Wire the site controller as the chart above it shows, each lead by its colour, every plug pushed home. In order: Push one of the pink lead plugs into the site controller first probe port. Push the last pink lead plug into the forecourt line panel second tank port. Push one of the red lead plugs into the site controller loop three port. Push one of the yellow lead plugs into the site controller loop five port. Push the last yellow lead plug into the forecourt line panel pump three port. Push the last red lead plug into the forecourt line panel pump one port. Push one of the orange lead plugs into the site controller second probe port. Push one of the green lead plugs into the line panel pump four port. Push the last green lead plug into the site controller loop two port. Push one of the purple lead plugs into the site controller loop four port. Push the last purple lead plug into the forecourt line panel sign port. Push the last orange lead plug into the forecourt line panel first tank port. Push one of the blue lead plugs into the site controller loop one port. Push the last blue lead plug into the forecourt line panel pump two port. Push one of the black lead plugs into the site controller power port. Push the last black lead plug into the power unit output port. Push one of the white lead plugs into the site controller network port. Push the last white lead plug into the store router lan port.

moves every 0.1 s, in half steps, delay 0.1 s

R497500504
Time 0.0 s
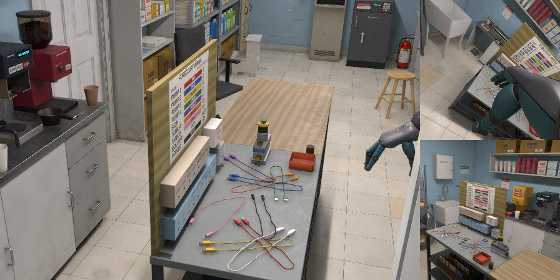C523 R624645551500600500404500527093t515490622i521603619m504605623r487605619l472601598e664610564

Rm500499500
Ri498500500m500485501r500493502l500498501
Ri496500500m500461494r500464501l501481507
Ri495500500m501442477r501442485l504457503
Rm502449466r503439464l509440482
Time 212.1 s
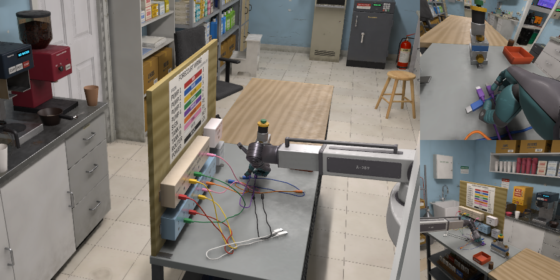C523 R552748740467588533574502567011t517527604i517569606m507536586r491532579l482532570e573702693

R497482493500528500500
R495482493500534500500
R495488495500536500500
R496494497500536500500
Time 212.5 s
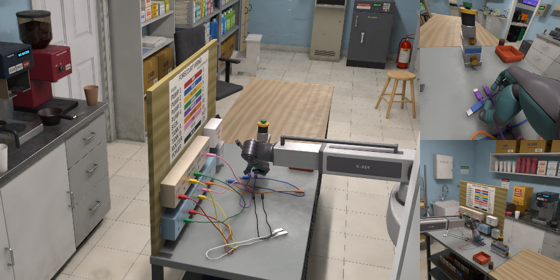C523 R552744739474588540586502550011t517527604i517569606m507536586r491532579l482532570e564699693

R496494499500536500500
R498498502498536500500
R497504504498536500500
R499506504500536500500
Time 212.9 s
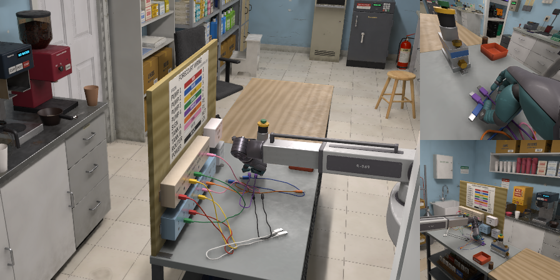C523 R552744739486588545597503525011t517527604i517569606m507536586r491532579l482532570e555699698

R497506504500534500500
R497504504500534500500
R497506504498534500500
R501512506498526500500
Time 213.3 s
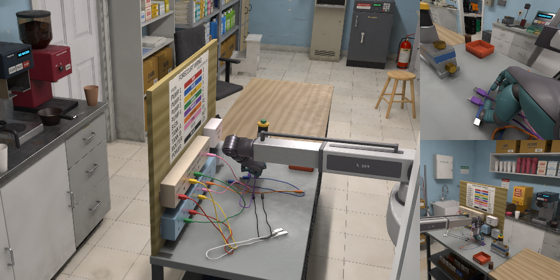C523 R552745739498588547600503498011t517527604i517569606m507536586r491532579l482532570e547700704

R502518511500518500500
R502514509500510500500
R501508504500504500500
hold
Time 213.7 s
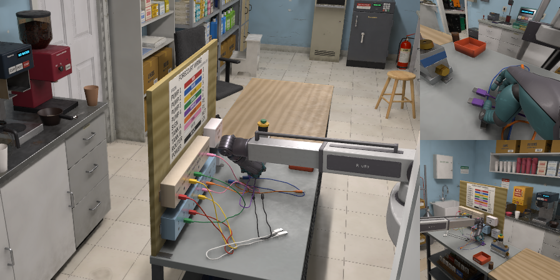C523 R553748741504588547599503486011t517527604i517569606m507536586r491532579l482532570e546702708

hold
hold
hold
R504504519t500501500i500498499
R511506537i500497499r500499498
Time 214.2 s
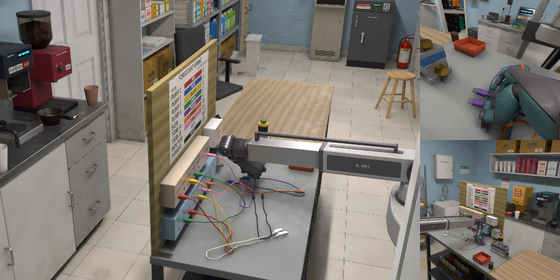C523 R553748742504588547599503486010t517527604i517568606m507536586r491532579l482532570e546702710

R514506542t500505498i501494497m500499497r501499496l501500498
R514506542500498500500t501500500i500499500m499500500r500500499l500500501
R512508541t500500501m500501501l500500501
R512508539t500499501m500501502
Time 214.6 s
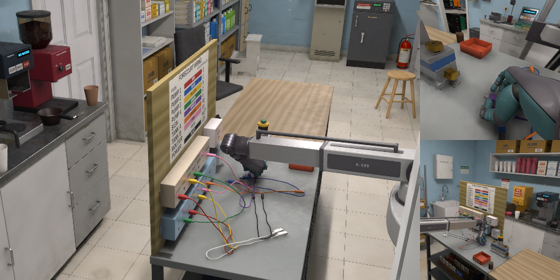C523 R556750751504588547599503487007t518529604i518566605m506536586r491532578l482532570e548704717

R507514524
R503518507i500501500
R500518502
R498514500
